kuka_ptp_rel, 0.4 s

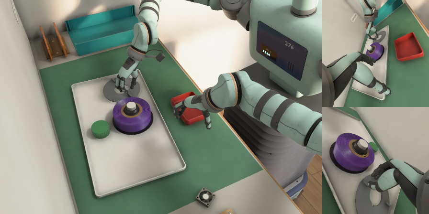R joints 66 85 -59 122 73 -66 75, 525 -272 52, 0 0 -100, 99 14 0, 15, tips 14 28 103, 17 54 104, 4 56 105. L joints 102 59 -79 120 96 -56 42, 461 20 124, 0 0 -100, -46 89 0, 80, tips 13 7 104, 18 -86 105, 4 -85 105. Torso joints 163. Base. Camera 823 447 761, -35 -59 -72, -85 53 -2

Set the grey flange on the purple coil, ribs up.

R: PTP_REL {A1 -1.10, A2 0.12, A3 -0.16, A4 0.06, A5 -1.39, A6 1.01, A7 0.01}
R: GRIP(22.4)
R: SET_thumb({thumb_x -0.5, thumb_y -1.3, thumb_z 0.2})
R: SET_index({index_x 0.0, index_y 0.0, index_z 0.5})
R: SET_middle({middle_x 0.1, middle_y -0.2, middle_z 0.4})
L: GRIP(79.6)
